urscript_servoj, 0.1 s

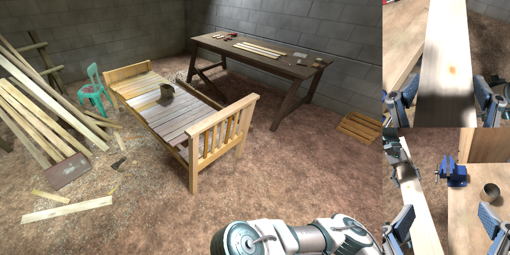R joints 61 59 -19 102 -74 87 -22, 502 -291 1247, 40 70 -59, 87 -49 0, 96. L joints 74 32 -70 104 -78 62 -33, 448 -50 1058, -10 -73 -68, -99 14 -1, 83. Torso joints 397. Base. Head 109 41. Camera -25 74 1709, -25 71 -66, 95 33 0
servoj([1.0692, 1.0348, -0.3343, 1.7798, -1.3003, 1.5149, -0.3772]) # right
rq_move(0) # right
servoj([1.2858, 0.5554, -1.2239, 1.8161, -1.3694, 1.0843, -0.5777]) # left
rq_move(35) # left
set_torso([0.397])
set_base([0.000, 0.000, 0.0000])
set_head([1.9022, 0.7215])

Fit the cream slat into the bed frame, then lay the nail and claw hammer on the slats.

servoj([1.0674, 1.0369, -0.3324, 1.7845, -1.2997, 1.5130, -0.3748]) # right
servoj([1.2871, 0.5576, -1.2226, 1.8197, -1.3679, 1.0849, -0.5762]) # left
rq_move(61) # left
set_base([-0.023, 0.060, 0.0616])
